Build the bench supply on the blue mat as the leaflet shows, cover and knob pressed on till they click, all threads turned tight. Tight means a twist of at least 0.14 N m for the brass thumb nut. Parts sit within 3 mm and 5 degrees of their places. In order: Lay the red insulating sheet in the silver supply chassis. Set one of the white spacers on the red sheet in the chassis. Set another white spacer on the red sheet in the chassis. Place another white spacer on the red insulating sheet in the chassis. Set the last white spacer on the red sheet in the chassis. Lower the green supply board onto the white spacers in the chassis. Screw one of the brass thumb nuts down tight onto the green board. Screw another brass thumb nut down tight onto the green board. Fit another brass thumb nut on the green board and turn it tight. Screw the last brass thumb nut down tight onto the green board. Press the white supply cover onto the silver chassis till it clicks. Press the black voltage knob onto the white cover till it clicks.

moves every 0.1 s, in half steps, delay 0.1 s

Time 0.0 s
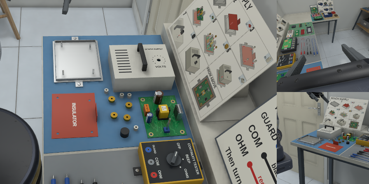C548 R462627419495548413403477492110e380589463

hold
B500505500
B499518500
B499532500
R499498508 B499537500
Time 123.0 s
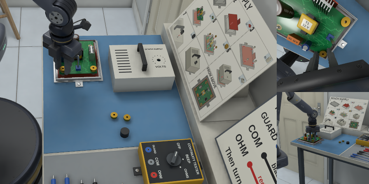C548 R468716456499600500590501457027e412595470

R498500499502380501500
R498500499500380500500
R498498499500382500500
R500498500500380500500
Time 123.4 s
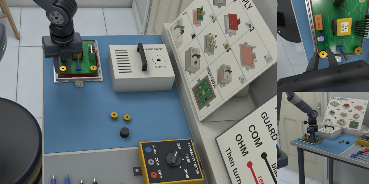C548 R468716456499600499589501545027e412595470

R501500498500380500500
R498500499500382500500
R498500499502382501500
R498498499502380501500
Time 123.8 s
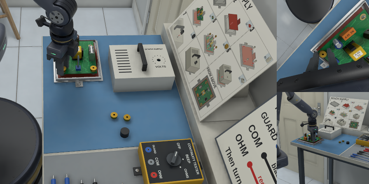C548 R468716456499600499521501598027e412595470

R501498498500380500500
R500500500500380500500
R498500499500382500500
R498500499500380500500
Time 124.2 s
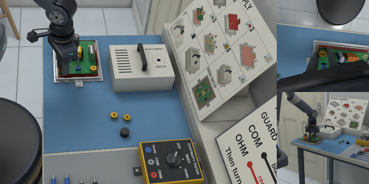C548 R468716456499600499436500577027e412595470

R500498500500382500500
R500498500500382500500
R498500499500382500500
R498500499500378500500
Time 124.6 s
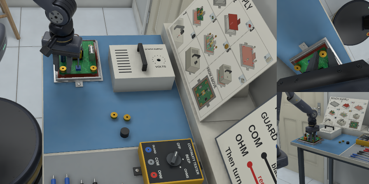C548 R468716456500600499401500487027e411595470

R500500500500380500500
R500498500500382500500
R498498499500390500474
R498500499500432500500
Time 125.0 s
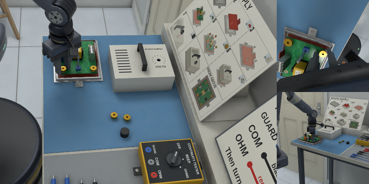C548 R468715456500600499446500416026e411595470

hold
R500500500500496500500
hold
hold
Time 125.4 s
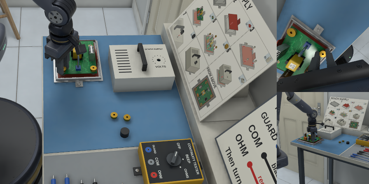C548 R468715456500600499456499410019e411595470

R498500499500550500500
R498500499501600498500
R498500499501618498500
R498500499500618500500
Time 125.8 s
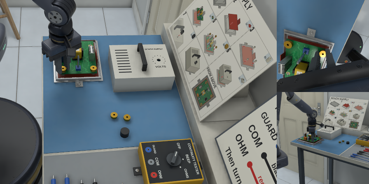C548 R468716456501600499419500441019e411595470

R498500499500618500500
R498500499500618500500
R498500499500620500500
R498500499500622500500
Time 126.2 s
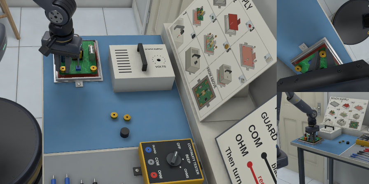C548 R468716456500600499403500525019e411595471

R498500499500622500500
R498500499500620500500
R498500499500620500500
R498500499500618500500
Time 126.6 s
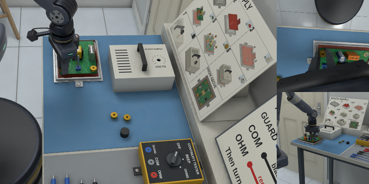C548 R468716456499600499460501592019e412595471

R498500499500620500500
R498500499498622499500
R498500499498620499500
R498500499500620500500
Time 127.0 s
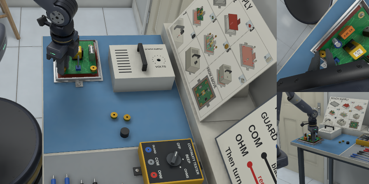C548 R468716456499600499546501589019e412595470

R498500499500622500500
R498500499500620500500
R498500499498620499500
R498500499498618499500
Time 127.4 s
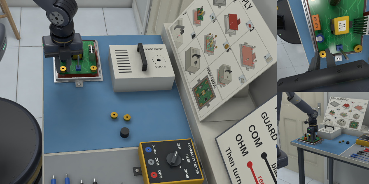C548 R468716456499600500600501507019e412595470

R498500499500618500500
R498500499500620500500
R498500499500620500500
R498500499500618500500
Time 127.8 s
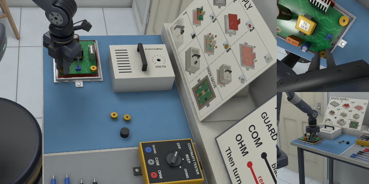C548 R468716456499600500576501435019e412595470

R500500500500620500500
R500500500500612500510
R500500500500570500508
R498500499500524500500
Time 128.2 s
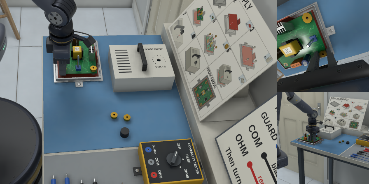C548 R468716456500600501503501400028e411595470

R498500499
R500500500500492500500
R500500500500450500500
R498498499500406500500
